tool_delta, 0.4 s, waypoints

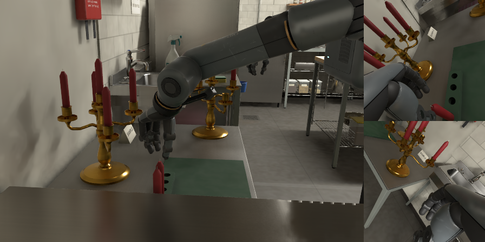R 383 255 1657, 0 100 1, -94 1 -35, 29, tips 17 24 123, 26 70 124, 6 70 124, -13 40 67. L -51 312 765, 0 100 1, 58 0 -81, 34, tips 16 -22 123, 26 -72 125, 6 -72 125, -13 -40 66. Base. Camera 1280, 0 30 95, 100 -1 0

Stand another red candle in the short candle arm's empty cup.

R500500500500500500501t500500500i499499500m500499500r500500500 L499500558500500500499t500500500i500501500m500501500r500500500 B500500500
